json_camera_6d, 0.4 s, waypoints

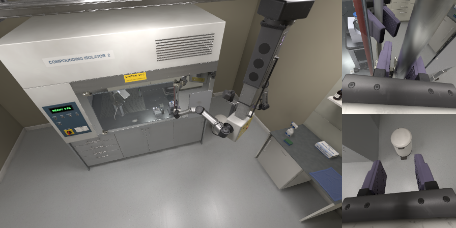R 1156 -111 2227, -27 -11 96, 94 -25 24, 50. L 97 -87 2239, 14 -59 80, 99 8 -12, 26. Base. Camera 1722, -2 -72 -69
{"right": {"position": [1.156, -0.111, 2.227], "rotation": [-0.213, -0.962, -0.171, 0.939, -0.250, 0.236], "gripper": 0.050}, "left": {"position": [0.097, -0.087, 2.239], "rotation": [-0.003, -0.806, -0.592, 0.990, 0.081, -0.116], "gripper": 0.026}, "base": [0.000, 0.000, 0.000]}

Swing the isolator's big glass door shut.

{"right": {"position": [1.156, -0.111, 2.227], "rotation": [-0.214, -0.963, -0.165, 0.939, -0.249, 0.237], "gripper": 0.050}, "left": {"position": [0.096, -0.086, 2.238], "rotation": [-0.006, -0.809, -0.588, 0.992, 0.069, -0.105], "gripper": 0.046}, "base": [0.000, 0.000, 0.000]}
